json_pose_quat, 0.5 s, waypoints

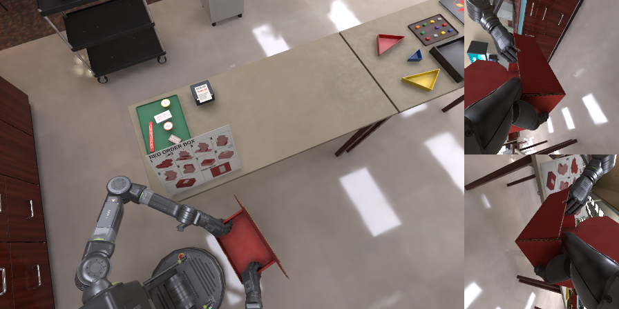R 467 -115 131, 60 -1 -80, 1 100 0, 5, tips 14 36 124, 21 56 124, 4 56 124, -12 58 121, -27 58 109. L 463 132 131, 61 0 -79, -1 100 0, 5, tips 13 -35 124, 21 -55 125, 4 -56 124, -12 -57 122, -27 -57 109. Base. Camera 469 14 1309, 17 31 -94, 82 -57 -3
{"right": {"position": [0.467, -0.115, 0.131], "rotation": [0.315, 0.006, 0.949, -0.001], "gripper": 0.005, "thumb": [0.014, 0.036, 0.124], "index": [0.021, 0.056, 0.124], "middle": [0.004, 0.056, 0.124], "ring": [-0.012, 0.058, 0.121], "little": [-0.027, 0.058, 0.109]}, "left": {"position": [0.463, 0.132, 0.131], "rotation": [0.324, -0.006, 0.946, 0.000], "gripper": 0.005, "thumb": [0.013, -0.035, 0.124], "index": [0.021, -0.055, 0.125], "middle": [0.004, -0.056, 0.124], "ring": [-0.012, -0.057, 0.122], "little": [-0.027, -0.057, 0.109]}, "base": [0.000, 0.000, 0.000]}

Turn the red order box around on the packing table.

{"right": {"position": [0.465, -0.115, 0.132], "rotation": [0.315, 0.006, 0.949, -0.002], "gripper": 0.000, "thumb": [0.016, 0.056, 0.117], "index": [0.020, 0.048, 0.121], "middle": [0.005, 0.052, 0.122], "ring": [-0.013, 0.058, 0.121], "little": [-0.027, 0.057, 0.109]}, "left": {"position": [0.462, 0.132, 0.132], "rotation": [0.325, -0.006, 0.946, -0.001], "gripper": 0.000, "thumb": [0.013, -0.048, 0.120], "index": [0.020, -0.049, 0.123], "middle": [0.004, -0.054, 0.124], "ring": [-0.012, -0.055, 0.121], "little": [-0.028, -0.057, 0.109]}, "base": [-0.126, 0.104, -0.222]}
